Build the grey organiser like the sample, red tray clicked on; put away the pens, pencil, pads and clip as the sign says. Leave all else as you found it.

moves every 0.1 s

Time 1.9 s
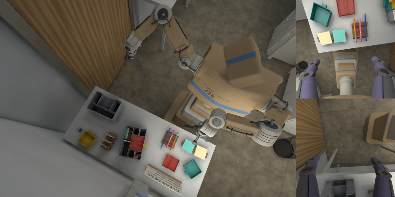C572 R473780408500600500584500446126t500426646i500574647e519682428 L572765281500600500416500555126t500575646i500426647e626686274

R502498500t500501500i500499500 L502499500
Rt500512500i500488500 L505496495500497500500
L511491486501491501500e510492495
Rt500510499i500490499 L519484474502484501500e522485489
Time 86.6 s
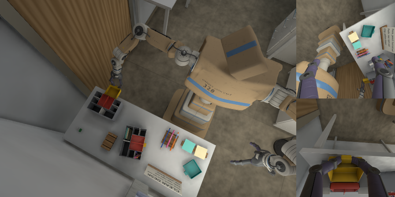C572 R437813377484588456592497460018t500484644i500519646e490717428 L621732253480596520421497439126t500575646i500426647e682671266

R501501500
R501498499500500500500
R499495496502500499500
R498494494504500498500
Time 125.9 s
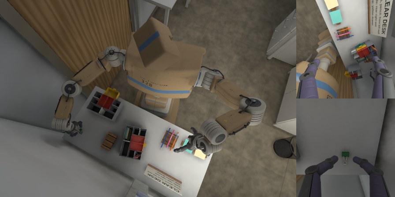C572 R374814293500600500452500412036t500473646i500526647e395723338 L547732270476596516435497424126t500575646i500426647e605671295

hold
R502498502
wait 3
R501507503500501500500
R501516503500502500500
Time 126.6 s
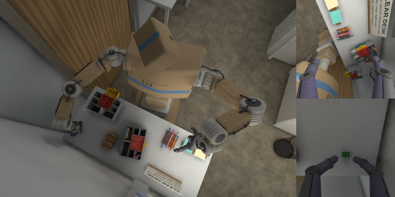C572 R374817293500600500451500413036t500473646i500526647e395724338 L547732270476596516435497424126t500575646i500426647e605671295

R502521502
R502521501
R502513502
hold
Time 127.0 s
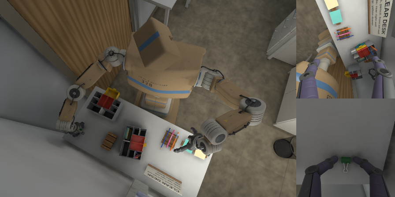C572 R374824293500600500451500413036t500473646i500526646e398730336 L547732270476596516435497424126t500575646i500426647e605671295

hold
hold
Rt500505500i500495500
hold
Rt500505500i500495500
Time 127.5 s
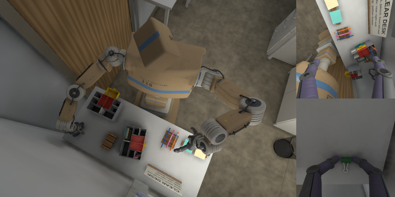C572 R374824293500600500451500413029t500477646i500523647e398730336 L547732270476596516435497424126t500575646i500426647e605671295

Rt500505500i500495500
Rt500505500i500495500
Rt500505500i500495500
Rt500504498i500494498
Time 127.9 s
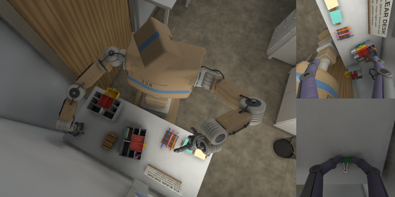C572 R374824293500600500451500413022t500481647i500520647e398730336 L547732270476596516435497424126t500575646i500426647e605671295

Rt500509496i500485494
Rt500515493i500477489
Rt500516493i500477489
Ri500478491
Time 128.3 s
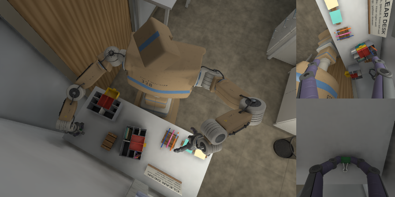C572 R374824293500600500451500413018t500483645i500517645e398730336 L547732270476596516435497424126t500575646i500426647e605671295

hold
hold
R501484502
R501469502
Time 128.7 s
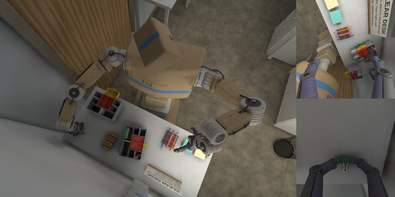C572 R374822293500600500451500413018t500483645i500517646e397728337 L547732270476596516435497424126t500575646i500426647e605671295

R502454502
R503445502e492465507
R502443502e496461503
R502447503e500461502
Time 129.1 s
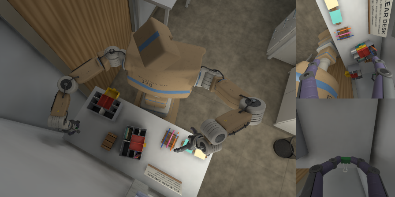C572 R374801293499600499451499413018t500483645i500517646e392714342 L547732270476596516435497424126t500575646i500426647e605671295

R502461502e503473499
R502472502e505482497
R502485501
hold
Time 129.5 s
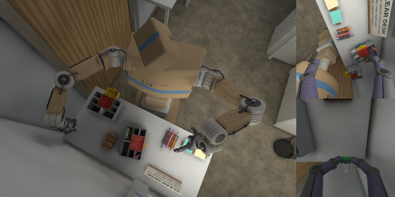C572 R374789293500600500450499413018t500483645i500517646e392705342 L547732270476596516435497424126t500575646i500426647e605671295

hold
hold
hold
hold
B499505498
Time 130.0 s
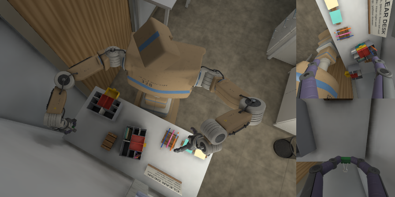C572 R374789293500600500451500413018t500483645i500517646e392705342 L547732270476596516435497424126t500575646i500426647e605671295

B496514495
B494524491
B491533488
B489542485
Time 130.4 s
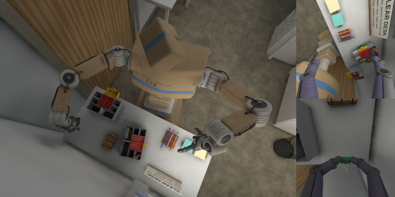C572 R381789296500600500449500414018t500483645i500517646e401705345 L554732269477596516434497425126t500575646i500426647e613671293

B487550482
B486556480
B485560479
R501499502 B484564477
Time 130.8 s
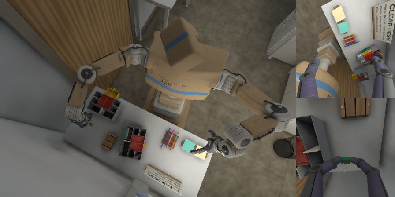C572 R401789304500600500444500417018t500483645i500517646e424705352 L572732267478596518429497429126t500575646i500426647e632671287

B484564477
B484565477
B485561479
B486557480
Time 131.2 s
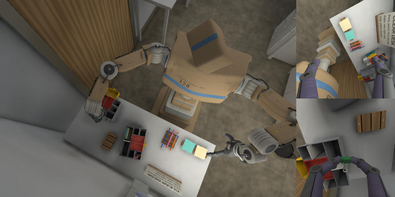C572 R425789311500600500438500421018t500483645i500517646e450705357 L593732263479596519425497434126t500575646i500426647e653671279

B487552481
B488545483
B490538486
B493528490
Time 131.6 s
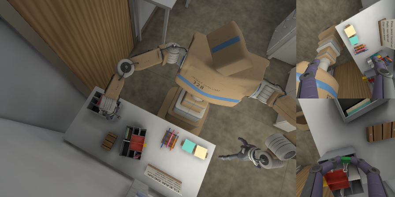C572 R443789316500600500434500425018t500483645i500517646e470705361 L608732259480596520422497438126t500575646i500426647e669671272

B496518494
hold
hold
hold
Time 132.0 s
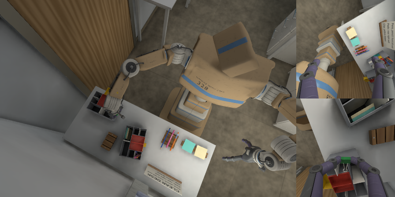C572 R446789316500600500434500425018t500483645i500517646e475705361 L611732258480596521421497439126t500575646i500426647e672671271

hold
hold
hold
hold
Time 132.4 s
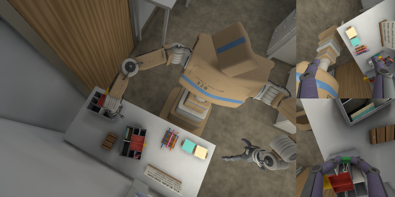C572 R446789317500600500433500425018t500483645i500517646e474705361 L611732258480596520421497439126t500575646i500426647e673671271

hold
R498499514500487500500
R495499527499474501500
R493498535499466501500
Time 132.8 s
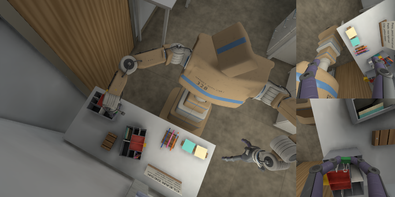C572 R445789320500600500444500417018t500483645i500517646e472704367 L611732258480596521421497439126t500575646i500426647e673671271

R492498537499464501500
R492497538499463501500
R491497539499461501500
R492497538500461501500e498497532
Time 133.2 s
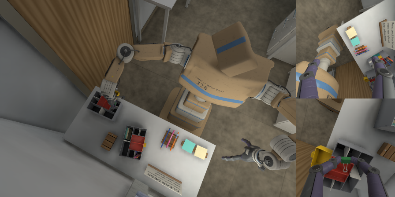C572 R440789338499600497501497400018t500483645i500517646e469703384 L611732258480596520421497439126t500575646i500426647e673671271

R492498539500462502500
R492498537500462502500
R492500537500461503500
R493503534500462503500
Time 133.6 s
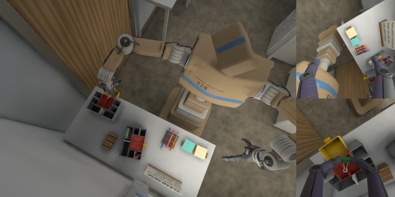C572 R436789353498600495554497416018t500483645i500517646e468705398 L611732258480596520421497439126t500575646i500426647e672671271

R493507533500462503500e501517524
R493515527500465503500e501518517
R495522521501470503500e500516510
R497522511501482502500
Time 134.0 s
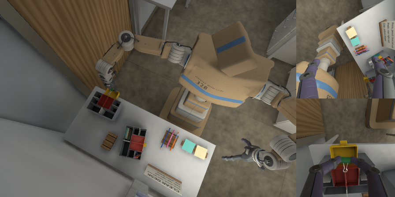C572 R433796365497600494589500454018t500483645i500517646e469712407 L611732258480596520421497439126t500575646i500426647e673671270

R500519504500493501500
R501511500
hold
hold
